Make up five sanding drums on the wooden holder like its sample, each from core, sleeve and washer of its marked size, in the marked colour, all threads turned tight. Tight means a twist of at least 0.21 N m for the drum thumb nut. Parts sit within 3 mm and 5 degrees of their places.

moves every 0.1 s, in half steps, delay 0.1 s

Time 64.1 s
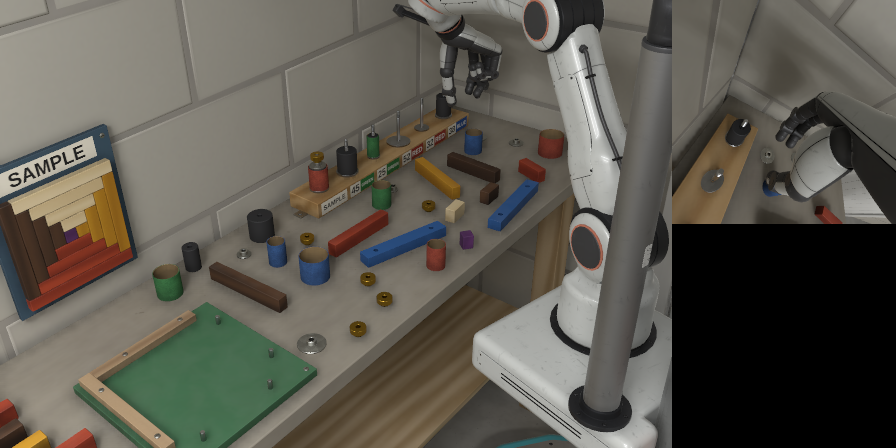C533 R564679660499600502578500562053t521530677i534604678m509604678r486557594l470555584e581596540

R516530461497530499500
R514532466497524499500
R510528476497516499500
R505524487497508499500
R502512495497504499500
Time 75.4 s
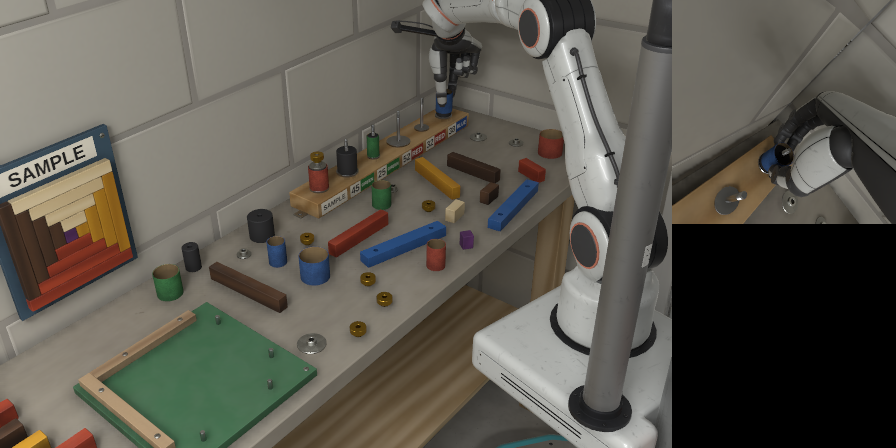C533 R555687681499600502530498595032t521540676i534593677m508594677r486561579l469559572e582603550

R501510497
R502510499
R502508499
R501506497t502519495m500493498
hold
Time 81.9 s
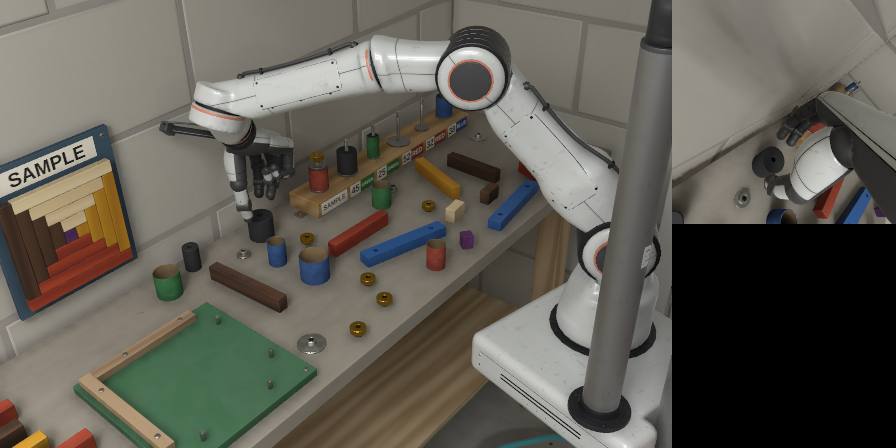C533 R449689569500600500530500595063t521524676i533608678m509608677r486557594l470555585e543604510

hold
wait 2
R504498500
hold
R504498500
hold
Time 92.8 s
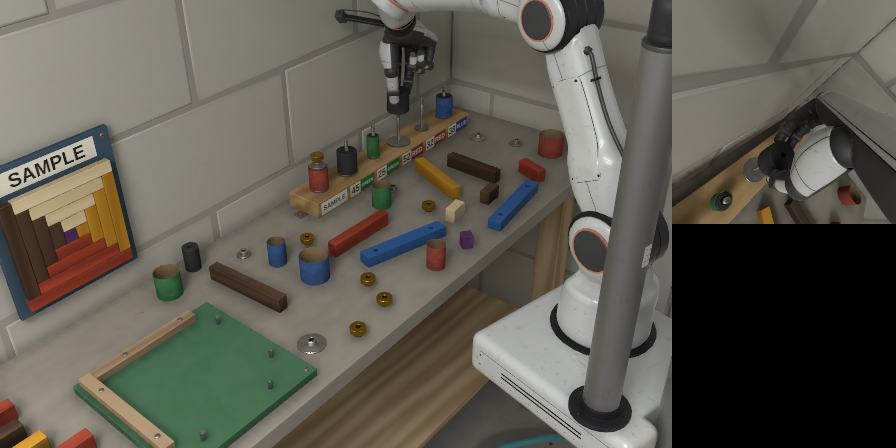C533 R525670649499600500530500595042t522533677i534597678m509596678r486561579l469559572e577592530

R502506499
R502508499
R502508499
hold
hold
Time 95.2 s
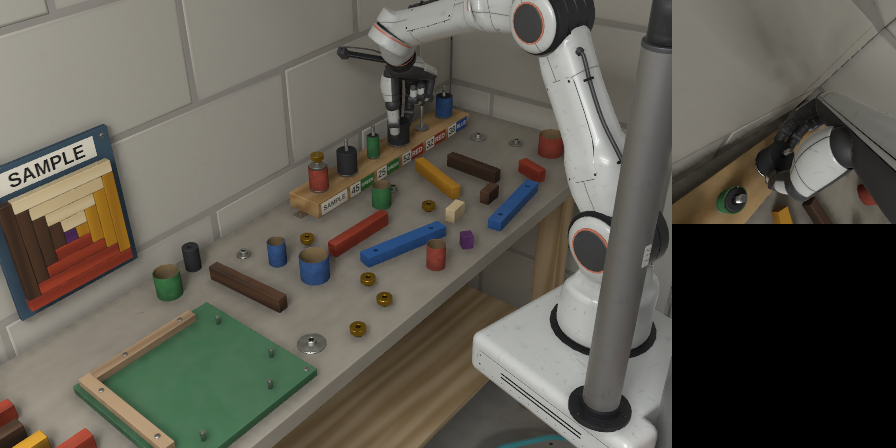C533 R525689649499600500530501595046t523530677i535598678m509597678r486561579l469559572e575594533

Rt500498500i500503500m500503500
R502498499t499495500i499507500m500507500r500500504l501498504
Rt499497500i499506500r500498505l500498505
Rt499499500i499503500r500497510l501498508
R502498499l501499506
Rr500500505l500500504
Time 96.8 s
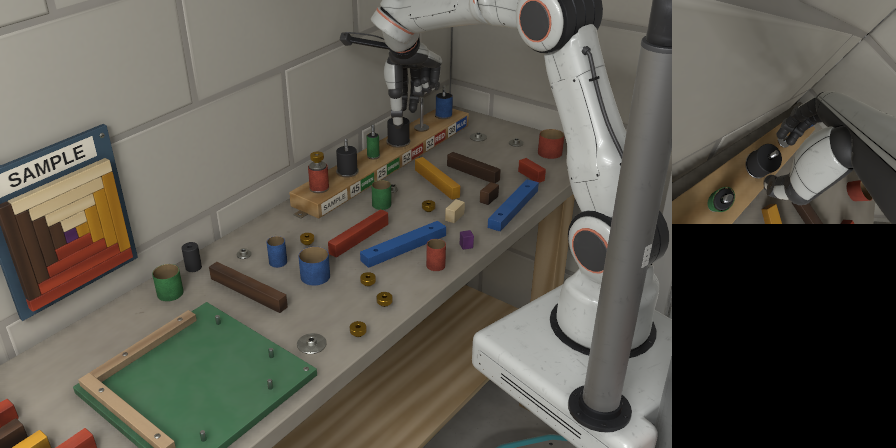C533 R529681648499600500533500594066t522523677i534610678m509611678r486557594l470555585e577593531

R587488479498522501500
R597494477499528498500
R603498476499532498500
R600502480499534498500
R599504482498536496500
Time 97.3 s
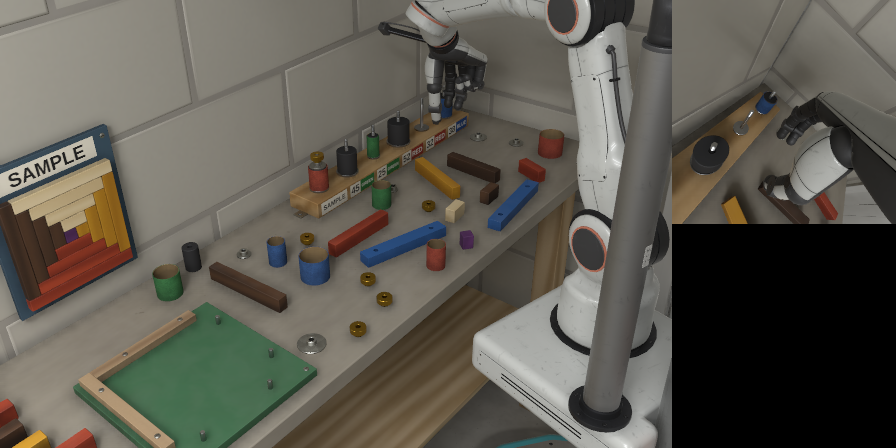C533 R554679643498600500556501583066t522523677i534610678m509611678r486557594l469555585e585588523

R595506484498536496500
R594506487498538496500
R598506489498538496500
R598506496498536496500
R599508498499536498500
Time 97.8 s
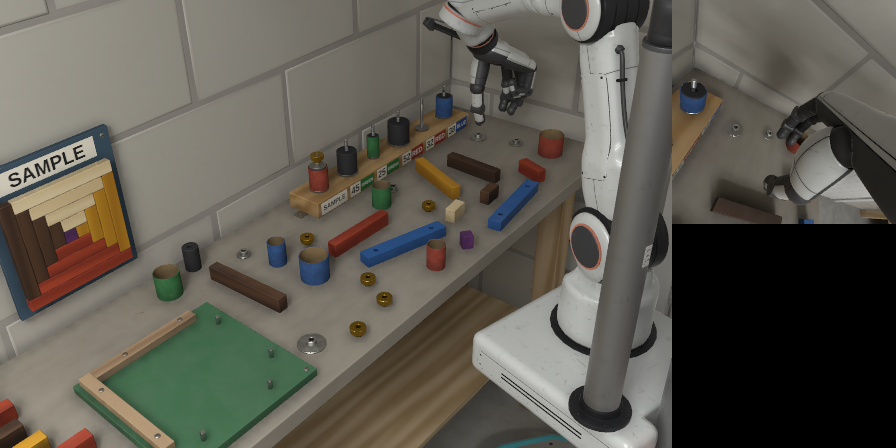C533 R580680639499600500581501559067t522523677i534610678m509611678r486557594l469555585e590587521

R600512501499534498500
R594514506498528496500
R584518510498524496500
R569520510499518498500
R551524507501512497500
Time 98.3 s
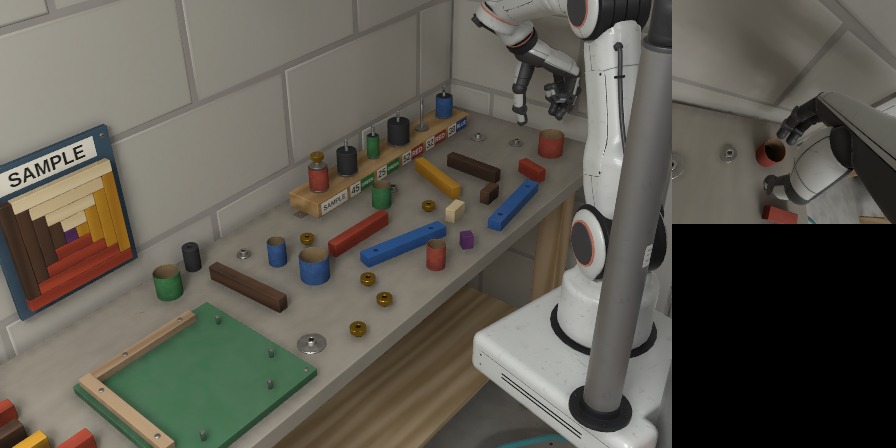C533 R605685641499600499594501535067t522523677i534610678m509611678r486557594l469555585e593588527

R532524504501508497500
R516518502
R507506501501502497500
hold
hold
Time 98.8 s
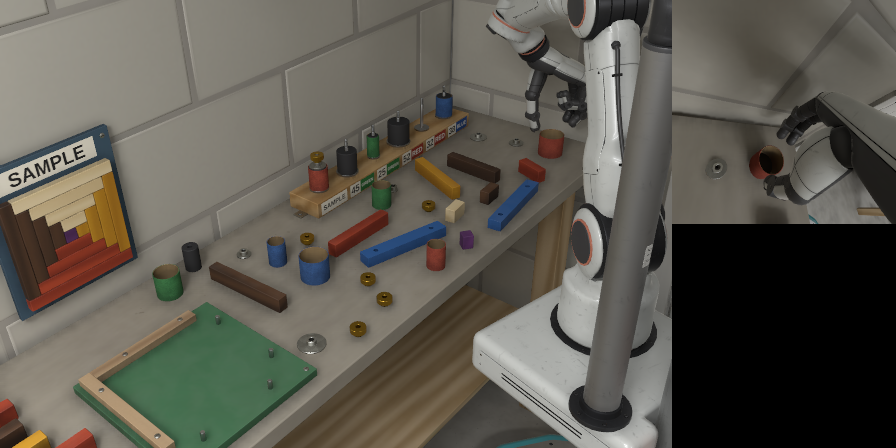C533 R612689642500600500596500529067t522523677i534610678m509611678r486557594l469555585e594590531

R502510499
R503524501
R503534501
R502538499
R501532497
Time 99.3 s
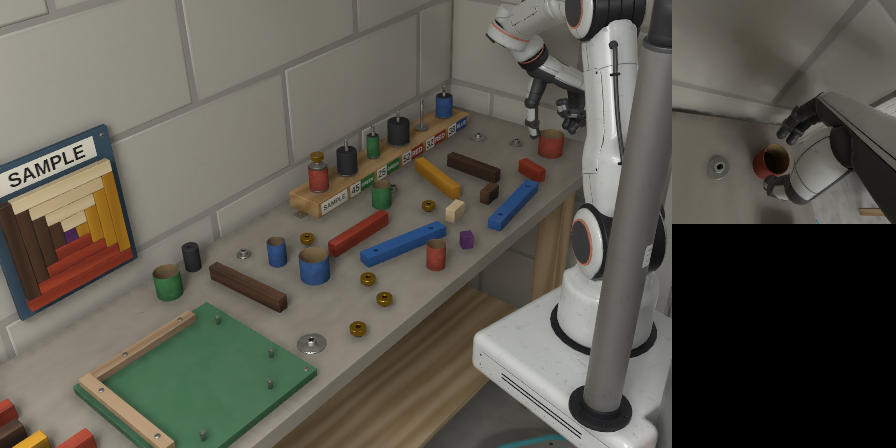C533 R612695642500600500596500530067t522523677i534610678m509611678r486557594l469555585e594591533

R499522498
R499510498
hold
hold
hold
Rt500504500i500497500m500497500
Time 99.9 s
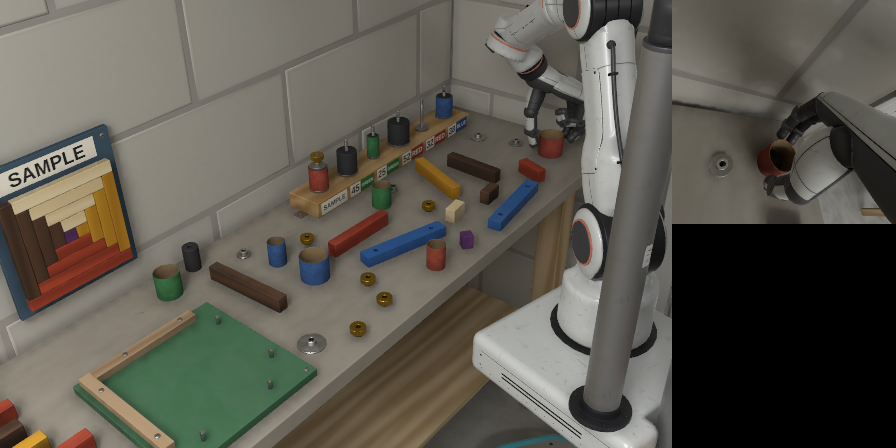C533 R612699642500600500596500530067t522523677i534610678m509611678r486557594l469555585e594592535

Rt500507500i500495500m500495500
Ri500495500m500495500
Rt500505500i500495500m500495500
Rt500504500i500495500m500495500
Rt500504500i500495500m500495500
Rt500499500i500495500m500495500
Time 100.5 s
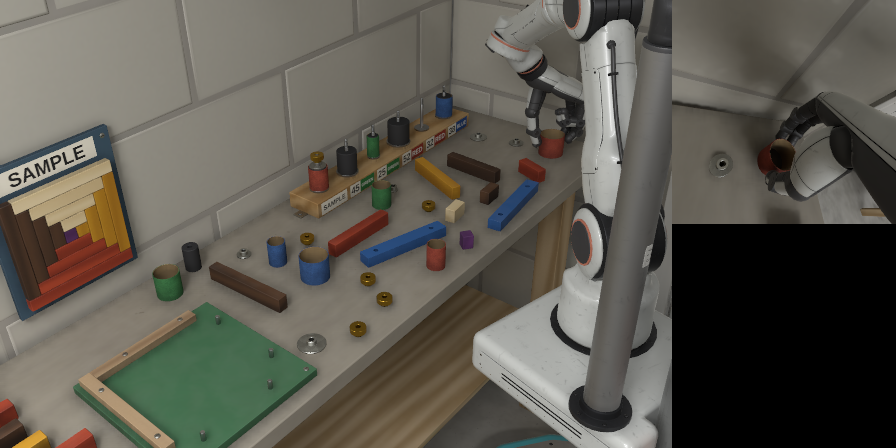C533 R612699642500600500596500530052t522530677i534603678m509603678r486557594l469555585e594592535

Rt500503499i500498499m500498499
Rt500512498i499496499m499496499r500500497l501501497
Rt501521496i499493499m499494498r500500496l501501496
Rt501521495i499491498m499492497r500500496
Rt501520496i499489498m500490497r500500496l501501496
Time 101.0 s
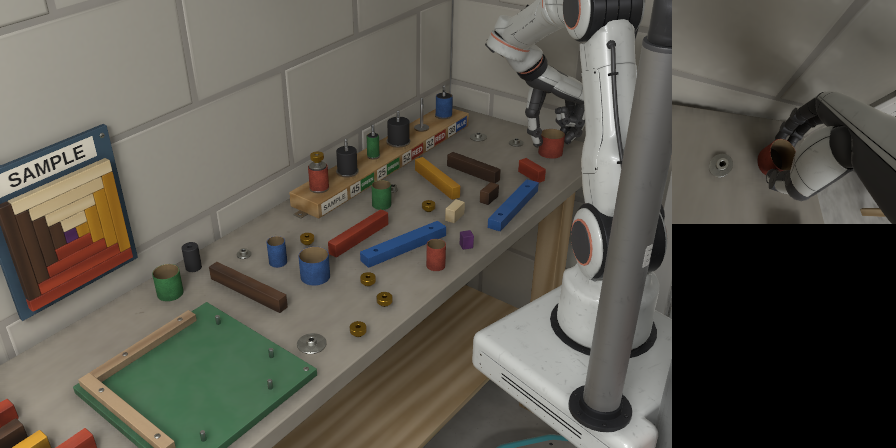C533 R612699642500600500596500530047t522533676i533601678m509601678r486557591l470556582e594592535

Ri499488498m500489497r500500496
Ri499489498r500500496l501501497
Rm500490497r500501496l500501497
hold
R501490497r500501496l500501497
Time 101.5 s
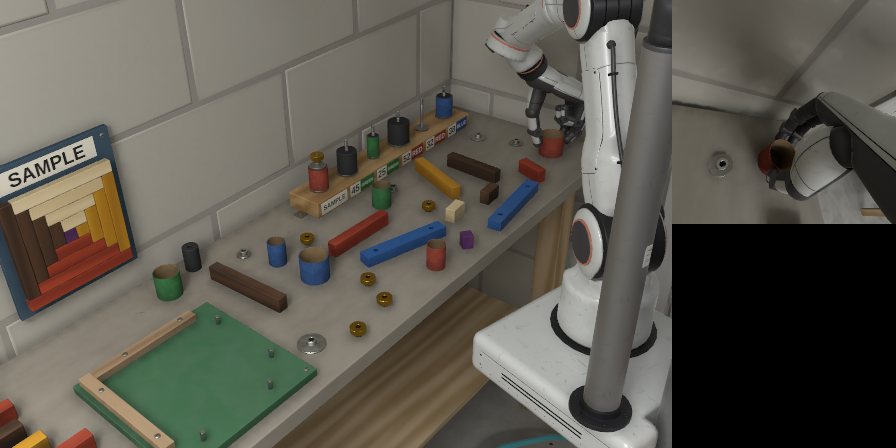C533 R612699642500600500596500530046t521533676i534600678m509600678r486558585l470558577e594592535

R499482498
R494476500500498500500r499501497l500501497
R485476500500496500500
R474476500500494500500r499502498
R461476501500492500500
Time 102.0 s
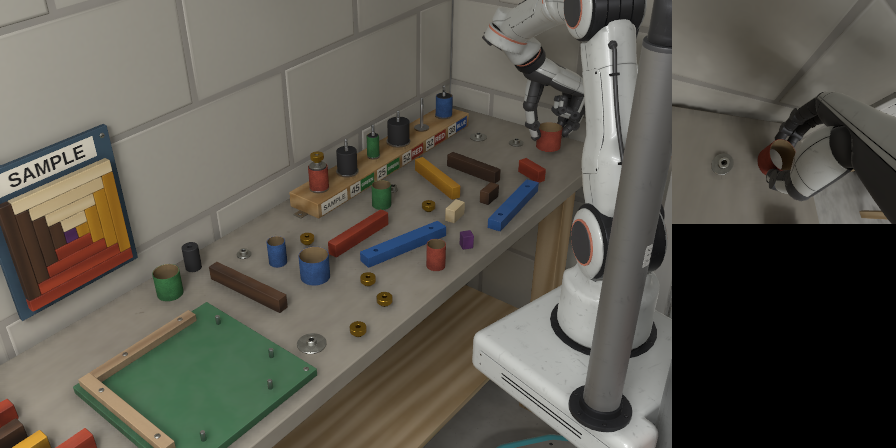C533 R610695642500600500595500532046t521533676i534600678m509600678r486559581l469559573e594591533

R445472504500486500500
R433468506500480500500r500502499
R422464506498476501500
R416462507499470503500
R414462506501466502500
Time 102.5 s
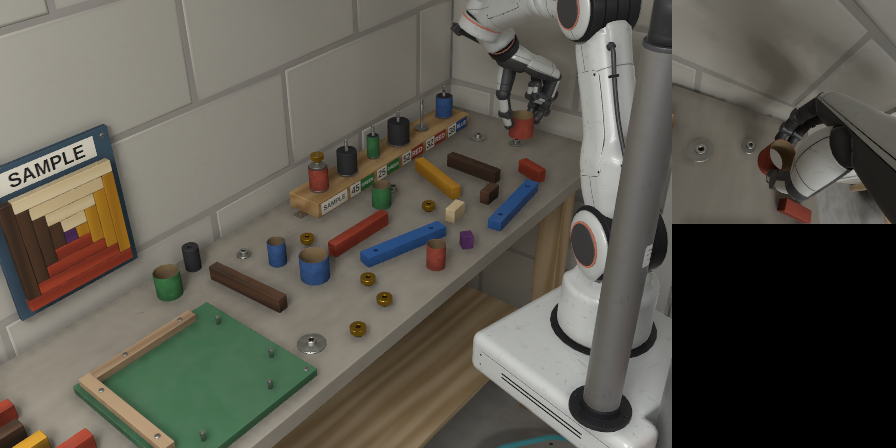C533 R592686644501600499588500548046t521533676i534600678m509600678r486561580l469559573e590590530

R414462506501466502500
R414462506501464502500
R416464507501464502500
R418464506501464502500
R416462507500464504500
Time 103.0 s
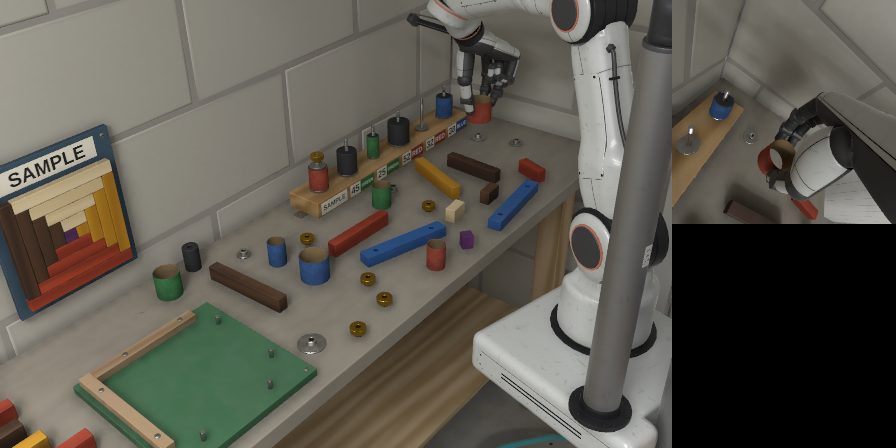C533 R568677646501600499567499574046t521533676i534600678m509600678r486561580l469559573e587589526

R416462507500466504500
R412464507501466502500
R414468506501470502500
R420472505501474502500
R427480507502480504500
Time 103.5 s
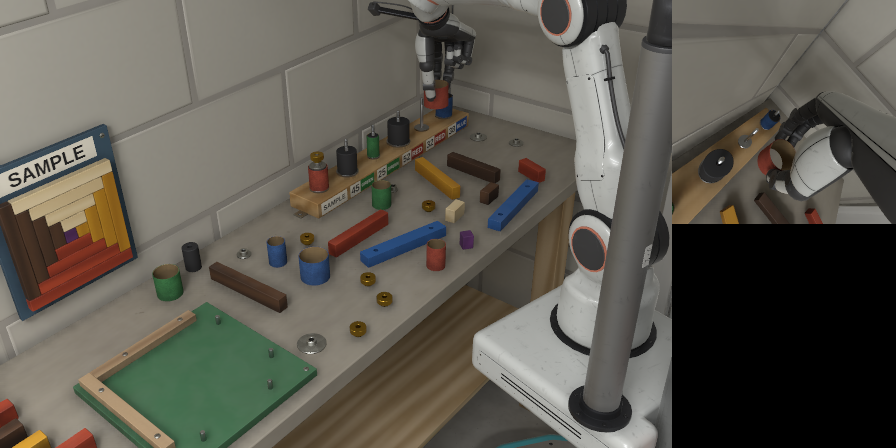C533 R544667648501600499541500591046t521533676i534600678m509600678r486561580l469559573e583589526

R440488506502486504500
R458500503499490503500
R472508501499494503500
hold
R500502500
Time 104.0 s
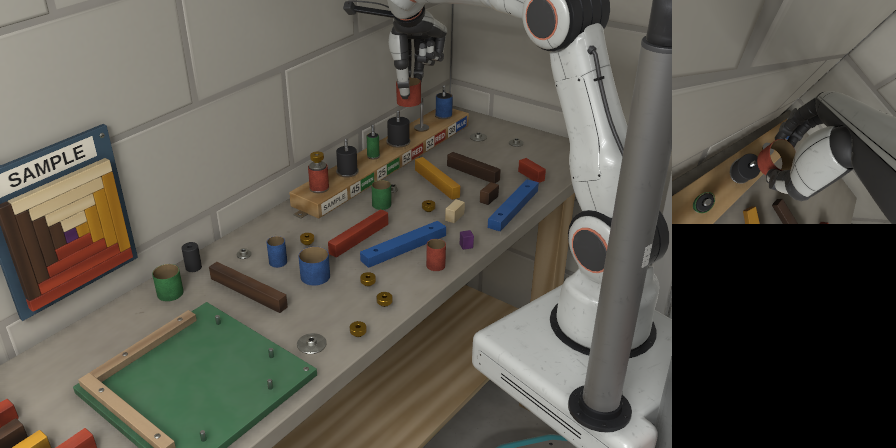C533 R530667650501600499530501595046t521533676i534600678m509600678r486561580l469559573e579592529

hold
R502498499501498502500
hold
hold
R495500498
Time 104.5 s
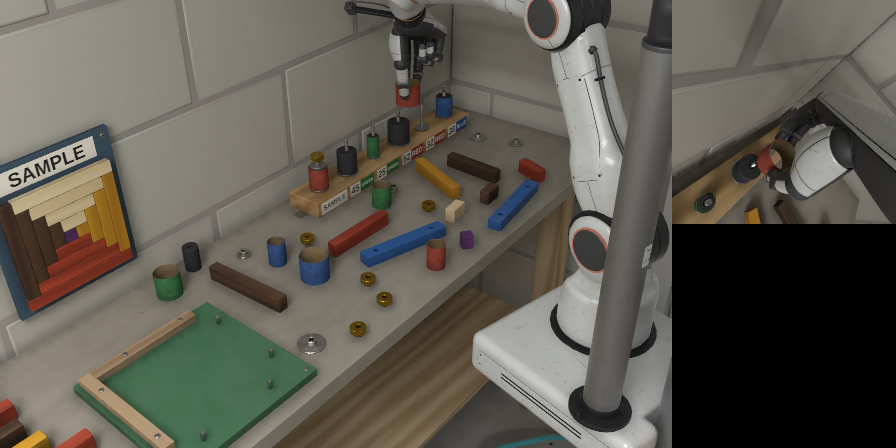C533 R530667650500600499530501595046t521533676i534600678m509600678r486561580l469559573e579592529

R487500495503502501500
R478504494
R475506493502500499500
R482516494
R492524497
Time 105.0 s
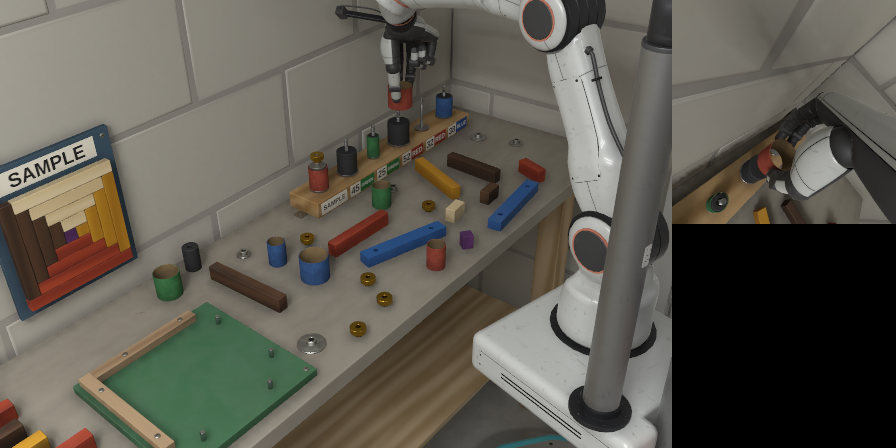C533 R525668649500600501530499595046t521533676i534600678m509600678r486561580l469559573e577592529

R499530498501500502500
R501528497
R504520498t502520496
R502510499
hold
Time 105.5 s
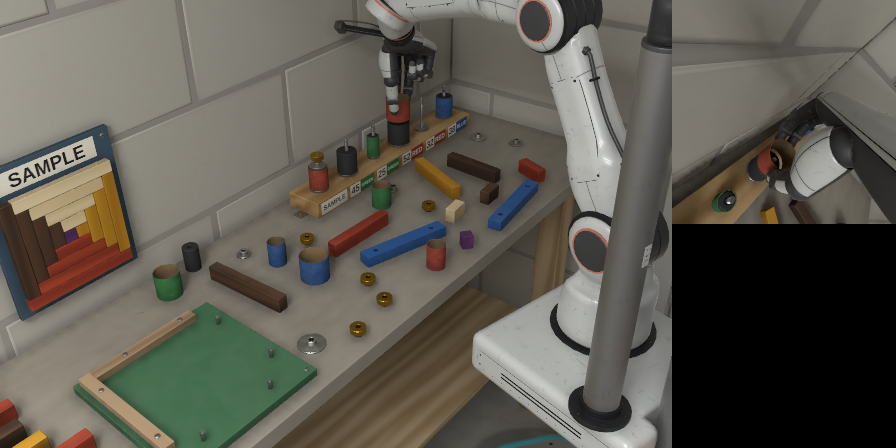C533 R525675649499600501530499595046t522533676i534600678m509600678r486561580l469559573e576593530

R501500497
hold
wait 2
R504502498
R503508497
R503510497
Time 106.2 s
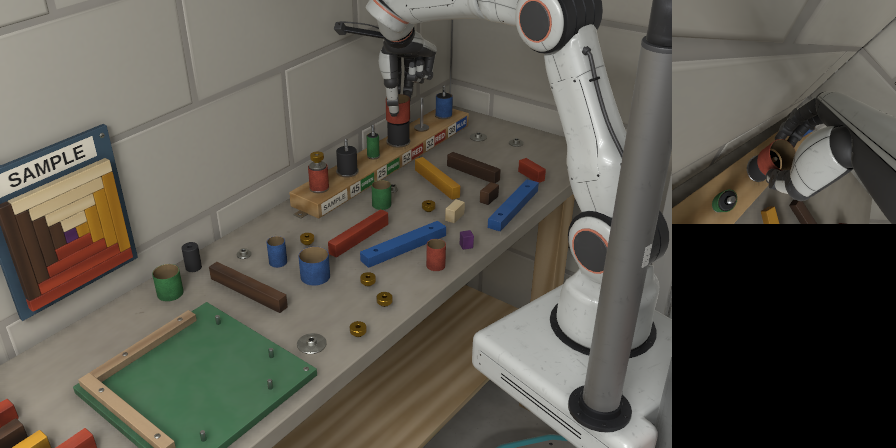C533 R525676649499600501530499595046t522533677i534600678m509600678r486561580l469559573e576593530

R502508499
R502510499
R502514499
R501516497
R502510499
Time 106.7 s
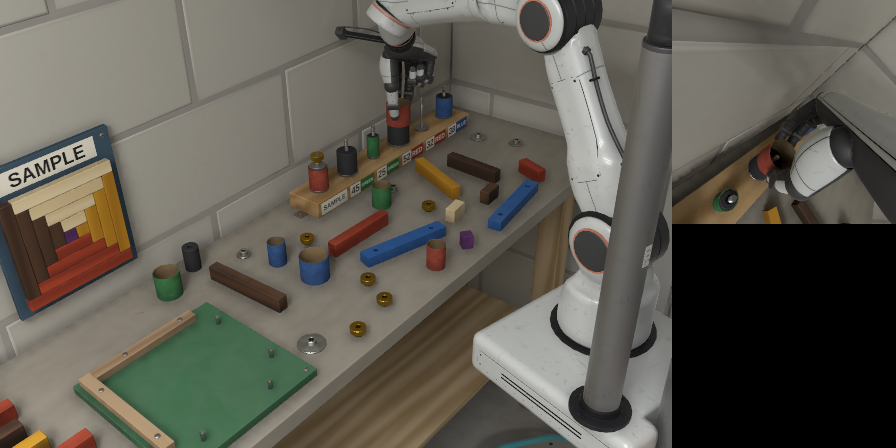C533 R525679648499600501530499595046t522532677i534599678m509600677r486561580l469559573e576593530

R502506499
R502508499
R501510497
R502508499m500492498
R502508499
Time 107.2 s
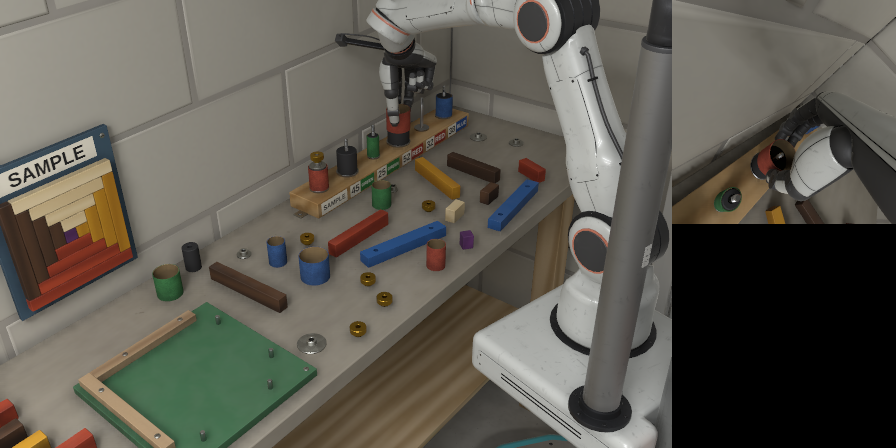C533 R525682649499600501530499595046t522532677i534599678m509600677r486561580l469559573e576593531

R502510499
R502510499
R501510497
R501510497
R502508499
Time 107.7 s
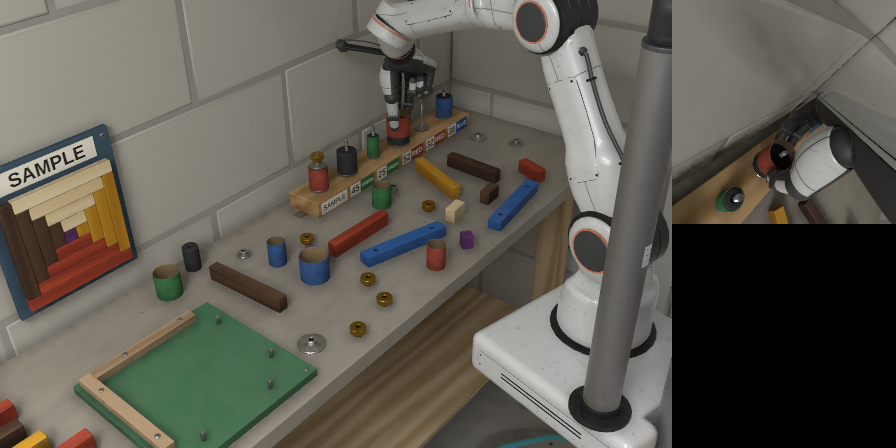C533 R525685649499600501530499595046t522533677i534600678m509600678r486561580l469559573e575594531

R502508499
R502510499
R502510499
R502508499
R502508499
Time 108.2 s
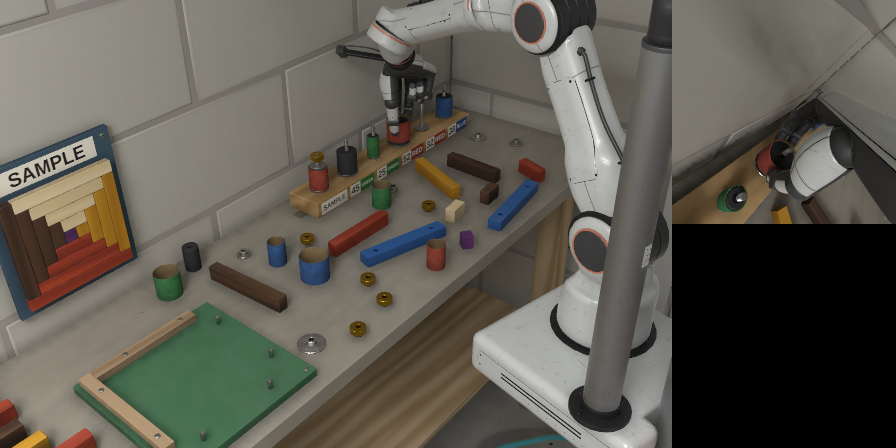C533 R525688649499600501530499595046t522533677i534600678m509600678r486561580l469559573e575594532

R502508499
hold
R501500497
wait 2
Rt501510498i499495499m500496499
Rt501500500i500499500m500499500
Rt500499500i500501500m500501500
Rt500499500i500501500m500502500
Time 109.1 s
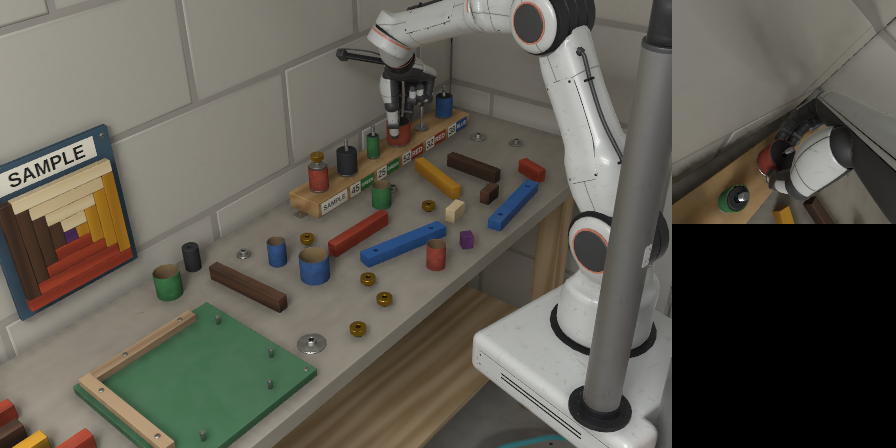C533 R525690649499600501530499595048t522531677i534601678m509601678r486561580l469559573e575594533

Rt500499500i500502500m500502500
Rt500498500i500503500m500503500
R502500499t500494500i500506500m500505500r500497504l500499502
Rt499495500r500496505l501497508
Rt499497500i500502500r500497510l500499506
Rl500499503
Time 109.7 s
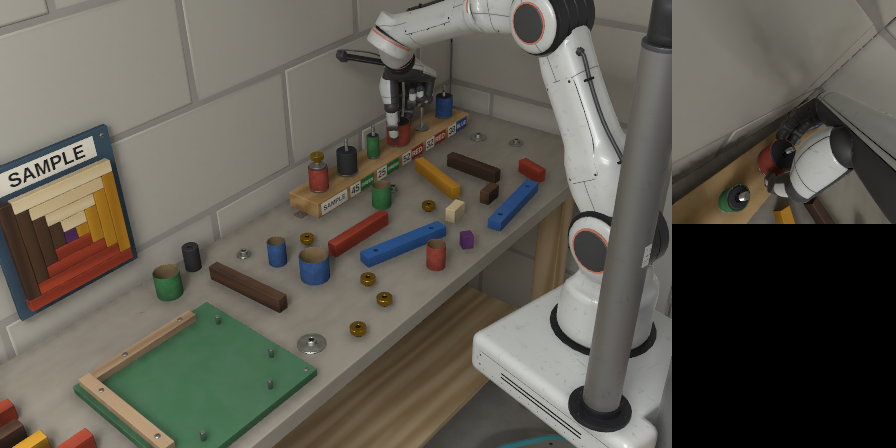C533 R525690649499600501530499595060t522526677i534607678m509607678r486558583l469558575e575594533

Rt500501500r500500506l500500502
Rl501500502
Rr500500503l501500502
Rl500500502
Rr500500502l500500502
R502488499l500500502
